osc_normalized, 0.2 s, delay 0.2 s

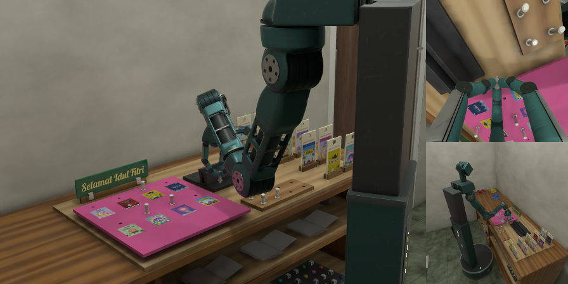R 390 -297 94, 0 0 -100, -16 99 0, 5, tips 0 -11 151, 10 6 151, -10 6 151. Base. Camera -239 1091 676, 40 -86 -30, -91 -41 -4

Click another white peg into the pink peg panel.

[0.241, 0.149, 0.008, 0.000, -0.004, 0.084, 0.81, 0.000, 0.000, 0.000, 0.000, 0.000, 0.000, 0.000, 0.000, 0.000, 0.000, 0.000, 0.000]
